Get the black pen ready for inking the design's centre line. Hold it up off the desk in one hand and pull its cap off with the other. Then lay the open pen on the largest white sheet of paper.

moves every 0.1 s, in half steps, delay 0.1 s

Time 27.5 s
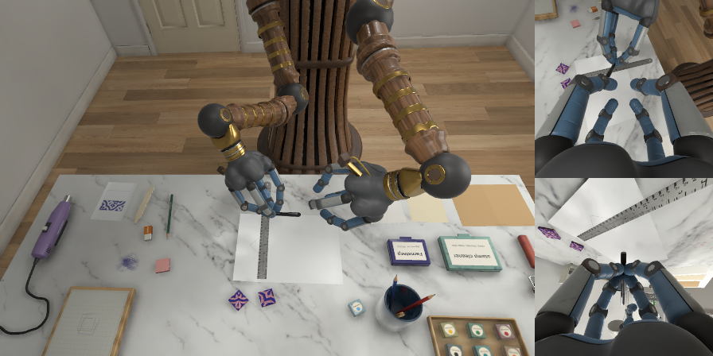C552 R493683365546577456588464531005t500487676i512501677m501512677r487497676e510676472 L524663357433568529478444580040t500530679i530500679m500470679r470500679e553594439

R527492514491488493500 L494494498498502506500
R513494506 L498498501
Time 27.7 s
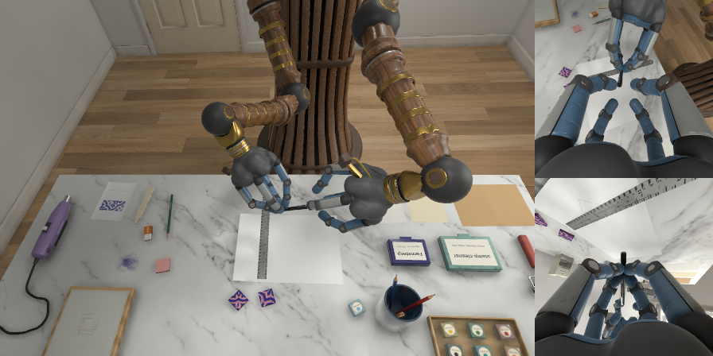C552 R498681367552573456585463538005t500487676i512501677m501512677r487497676e512678476 L522662356432567530481444581040t500530679i530500679m500470679r470500679e557596438

R503498503499498498500
hold
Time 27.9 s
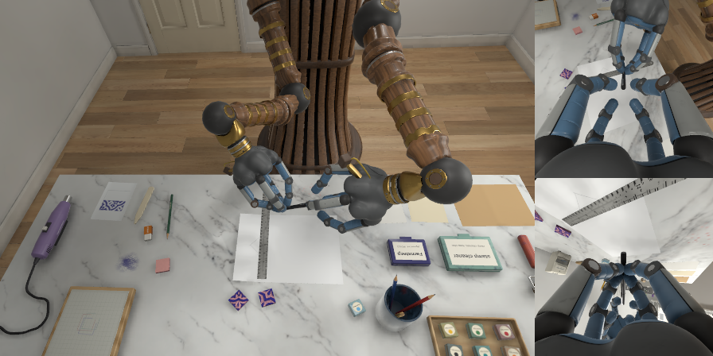C552 R498681367553573456584463539005t500487676i512501677m501512677r487497676e512678476 L522662355431567529481444581040t500530679i530500679m500470679r470500679e557596438

hold
hold
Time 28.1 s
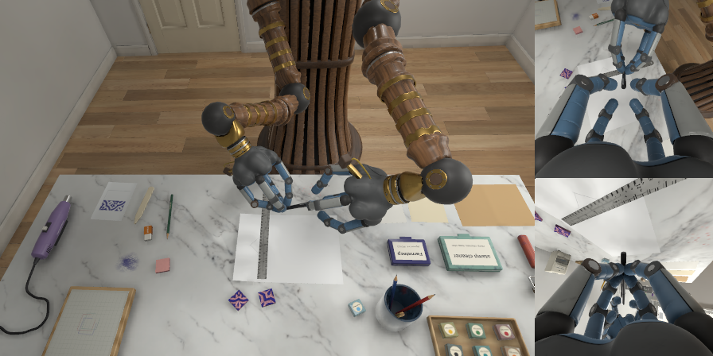C552 R498681367553572456584463539005t500487676i512501677m501512677r487497676e512678476 L522662355431566529481444581040t500530679i530500679m500470679r470500679e557596438

hold
hold
R500498500
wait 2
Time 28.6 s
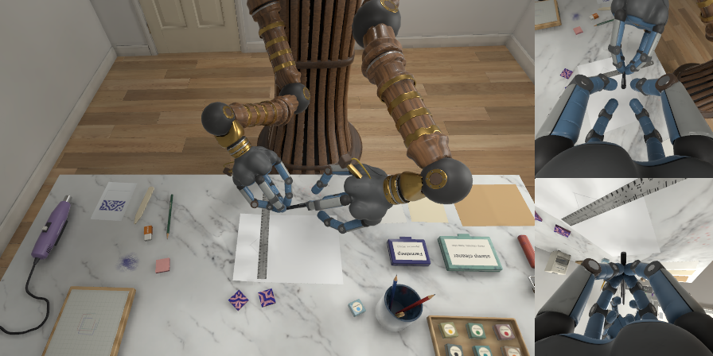C552 R498681367553572456584463539005t500487676i512501677m501512677r487497676e512678476 L522662355431566529481444581040t500530679i530500679m500470679r470500679e557596438

hold
L496502505t500495500i495500500m500505500r505500500
L490508508
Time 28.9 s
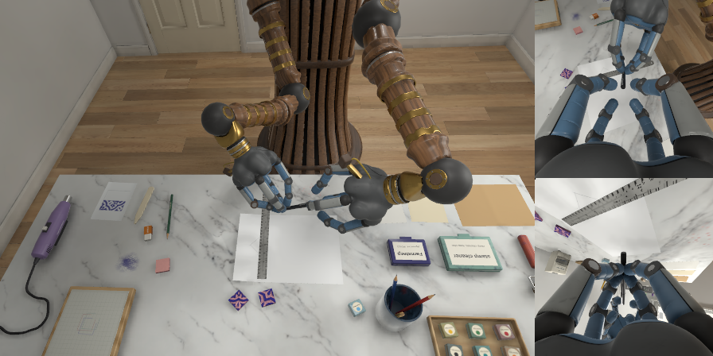C552 R498681367553572456584463539005t500487676i512501677m501512677r487497676e512678476 L522662355431566529481444581040t500530679i530500679m500470679r471500679e557596438

L483516510500502500500t500495500i495500500m500505500r505500500
L478522513502502499500t500498499i497500499m500503499r503500499
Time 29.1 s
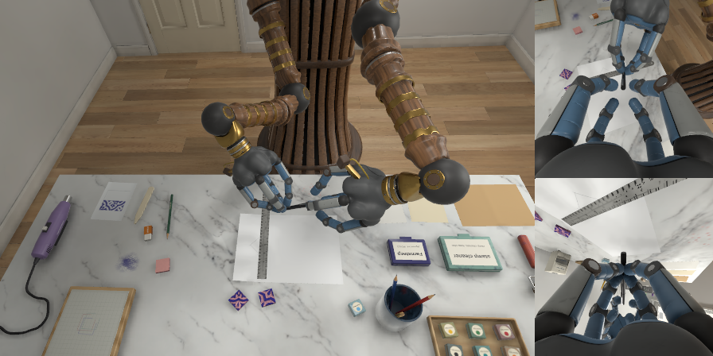C552 R498681367553572456584463539005t500487676i512501677m501512677r487497676e512678476 L521663356431566529481444581033t500526679i527500679m500473679r474500679e556596438

L476524512502502499500t500495498i492500497m500508497r508500497
L476522512t500499499i498500499m500502499r502500499
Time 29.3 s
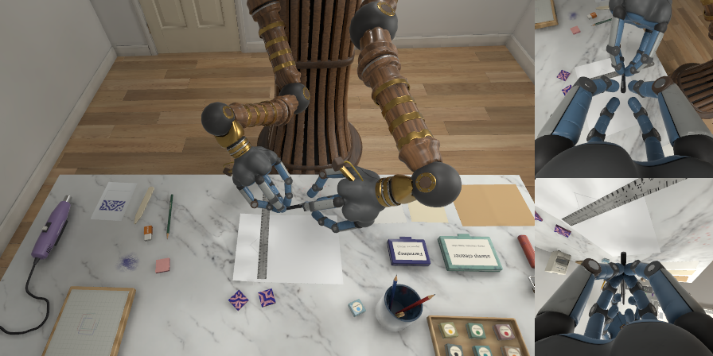C552 R498681367553572456584463539005t500487676i512501677m501512677r487497676e512678476 L519666357432566531481444580029t500524679i525500679m500475679r476500679e556598438

L480516511t500497499i495500498m500505498r505500498
L487510509t500495497i493500496m500507496r508500496
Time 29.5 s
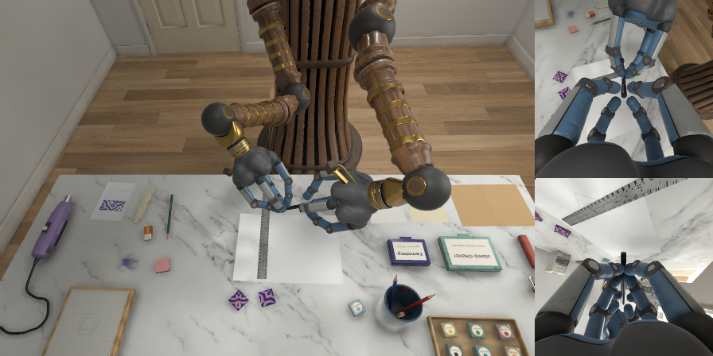C552 R498681367553573456584463539005t500487676i512501677m501512677r487497676e512678476 L516668358432566531482443580023t500522678i521500677m500479677r479500677e555600438

L494504507500502500500t500494497i492500496m500508496
Lt500503502i505500503m500495503r495500503
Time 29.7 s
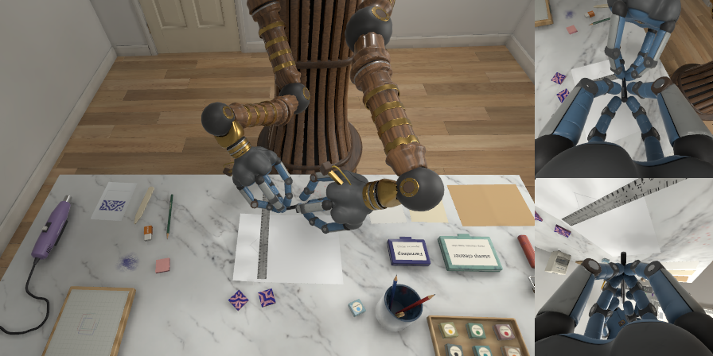C552 R498681367553572456584463539005t500487676i512501677m501512677r487497676e512678476 L514670358432566531482443580018t500520677i518500676m500482676r482500676e553601439

Lr491500505
Lt500503503i508500504m500495504r495500504
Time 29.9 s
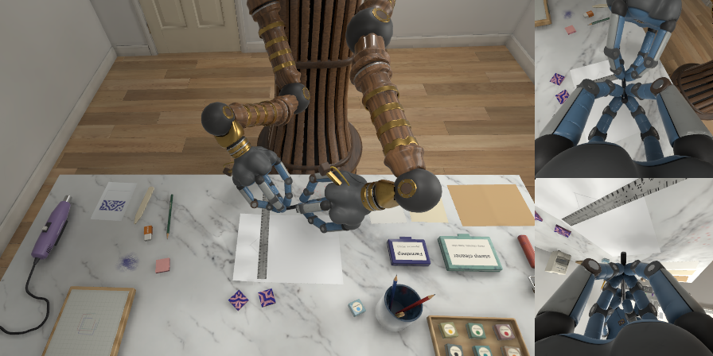C552 R498681367553572456584463539005t500487676i512501677m501512677r487497676e512678476 L514670358433566532482443580018t500520677i519500676m500482676r482500677e554601439

Lt500497501m500502501r503500501
Lt500495500m500504500
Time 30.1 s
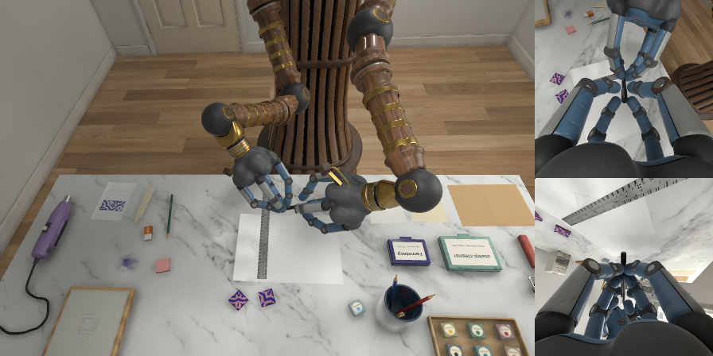C552 R498681367553572456584463539005t500487676i512501677m501512677r487497676e512678476 L514670358432566532482443580024t500522679i522500678m500478678r478500679e554601439

Lt500495500m500505500r506500500
Lt500495500m500505500r505500500
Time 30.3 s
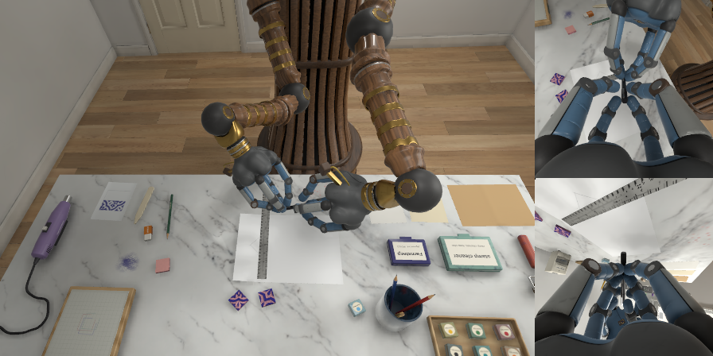C552 R498681367553572456584463539005t500487676i512501677m501512677r487497676e512678476 L514670358432566532482443580017t500518679i524500679m500481679r482500679e554601439

Lt500495500m500505500r506500500
Lt500495500m500505500r506500500
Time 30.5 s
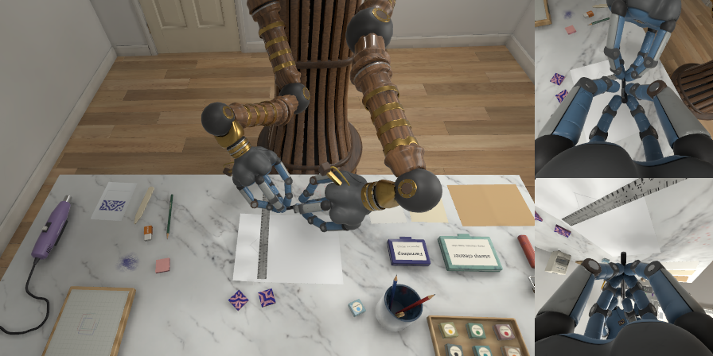C552 R498681367553572456584463539005t500487676i512501677m501512677r487497676e512678476 L514670358432566532482443580012t500515679i524500679m500484679r485500679e554601439

Lt500501500m500505500r506500499
Lt500497498i497500499m500504498r504500497
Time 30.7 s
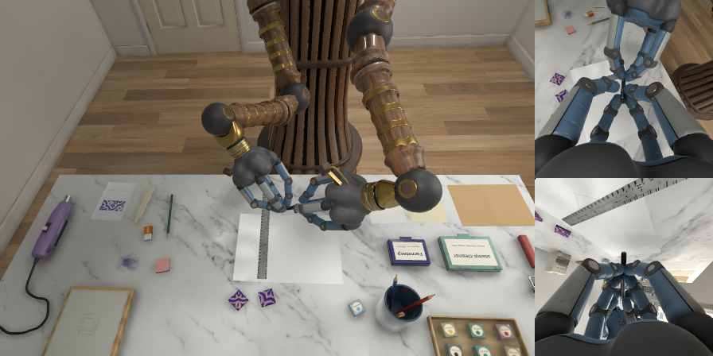C552 R498681367553573456584463539005t500487676i512501677m501511677r487497676e511678476 L514670358432566532482443580009t500514680i524500679m500485680r487500680e554601439

Lt500493496i491500496m500509494r509500494
Lt500491495i489500495m499510493r510500493
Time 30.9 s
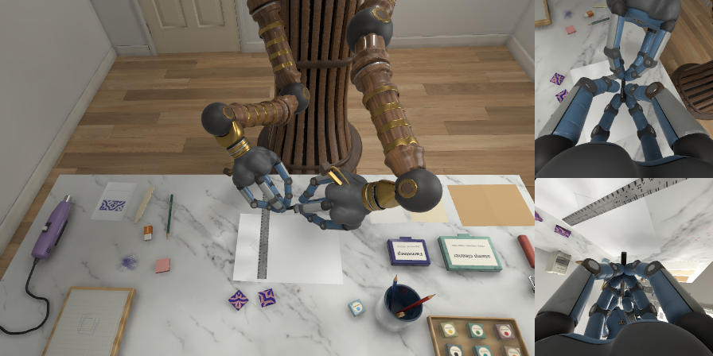C552 R498681367553573456584463539005t500487676i512501677m501511677r487497676e511678476 L514670358432566532482443580008t500515679i523500679m500487680r488500680e554601439

Li492500496r509500495
Li496500498r508500496
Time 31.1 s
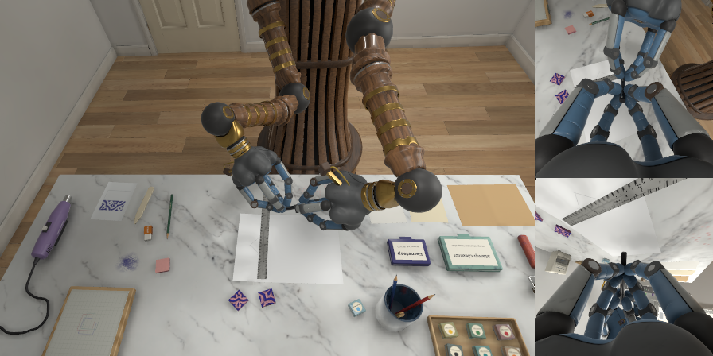C552 R498681367553572456584463539005t500487676i512501677m500511677r487497676e512678476 L514670358432566532482443580006t500513679i518500676m501487678r490500678e554601439

Li496501498r507500496
hold
hold
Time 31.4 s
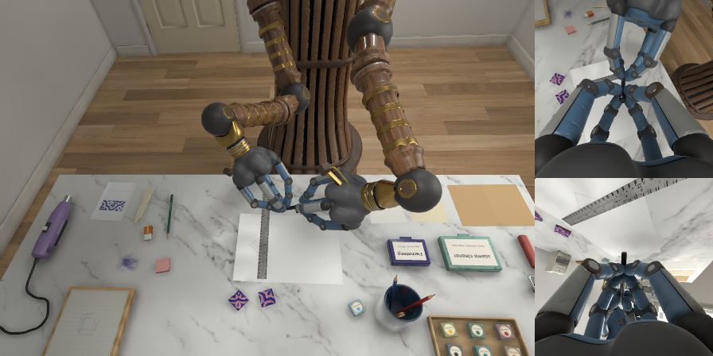C552 R498681367553572456584463539004t500488676i512501677m500511677r487497676e512678476 L514670358432566532482443580006t500513678i518500676m501487678r490500678e554601439

hold
hold
L503496505
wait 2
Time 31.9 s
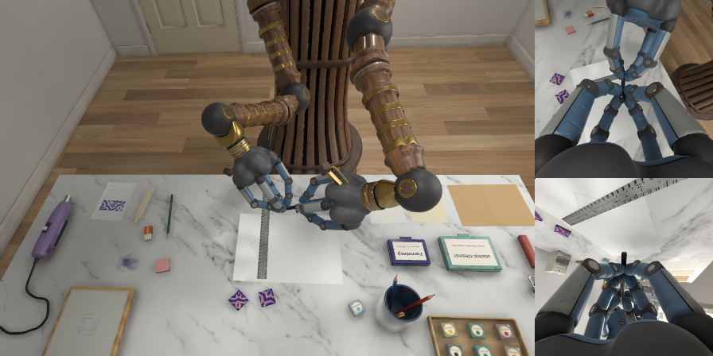C552 R498681367553572456584463539005t500487676i512501677m500511677r487497676e512678476 L514670359432566532482443580006t500513678i518500676m501487678r490500678e554601439

hold
L503496503t500491495i493502496m498512493r509501495
R499500502 L506494502
L508490500
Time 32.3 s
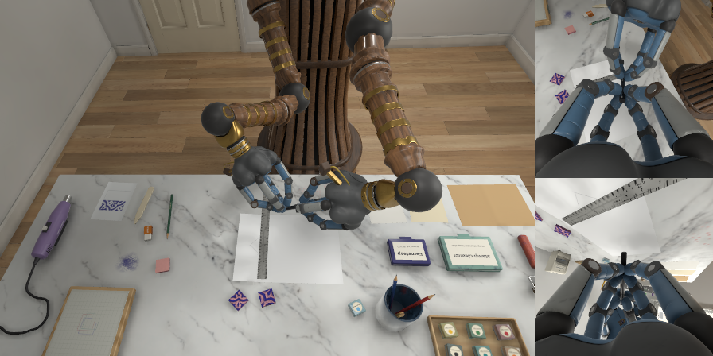C552 R498681367553572456584462539005t500488676i512501677m500512677r487497676e512678476 L514670358433566532482443580006t500513678i518500676m500487678r490500678e554601439

R497502503 L511488499t500490494i491501495m499514491r512501493
R496504505 L516482496t500488493i490501494m499516490r513501492
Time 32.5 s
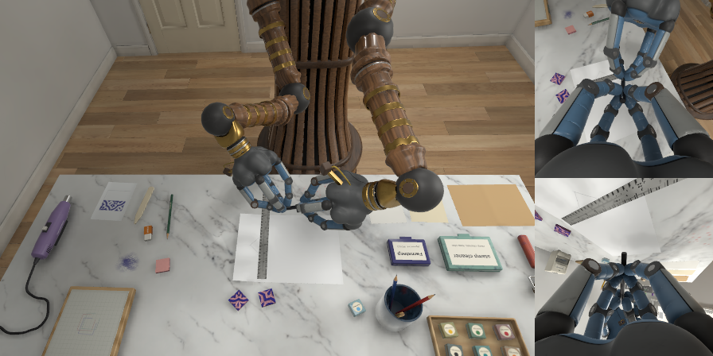C552 R498681367553572456584462539005t500487676i512501677m500511677r487497676e512678476 L515669358433566532482443580006t500513678i517500676m500488678r490500678e554601439

R496502505 L518480497t500491495i494501497m498512493r509500495
R496504505t500508496i484499490m500485490r513503492 L524476494
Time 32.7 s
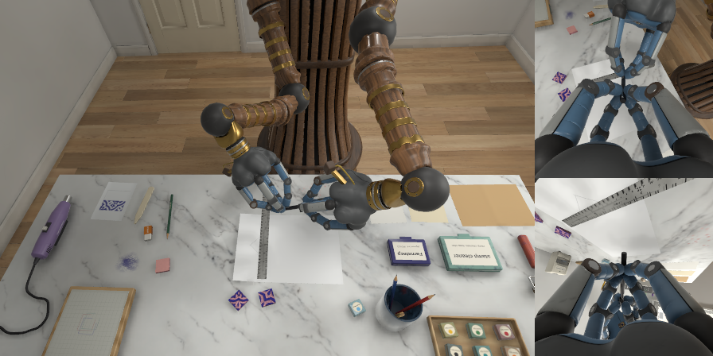C552 R497682367553572456584463539005t500487676i512501677m500511677r487497676e511679476 L517667357433566532482443580005t500513678i517500676m501488678r491500678e557600438

R495504505 L526478495
L517486498
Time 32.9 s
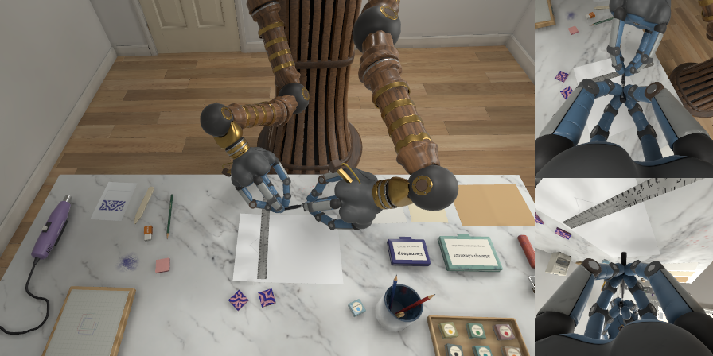C552 R497683367553572456584463539005t500487676i512501677m500511677r487497676e511679476 L519665356433567532482443580005t500513678i517500676m501488678r490500678e558599437

hold
L501498504
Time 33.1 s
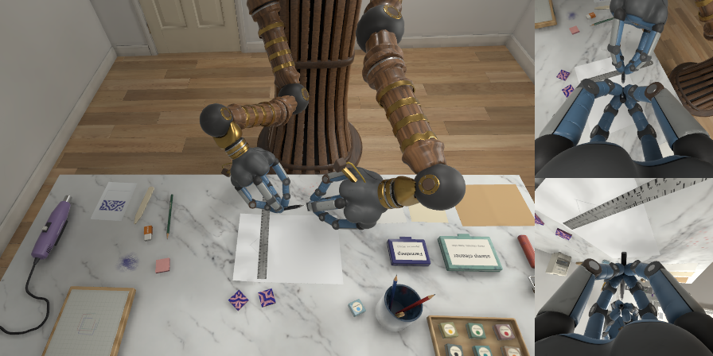C552 R496683367553572456584463539005t500488676i512501677m500512677r487497676e511679476 L521664355432566532482443580005t500513678i517500676m501488678r490500678e559599437

hold
R502498501502500501500
R504502499505502504500 L506504508499500498500
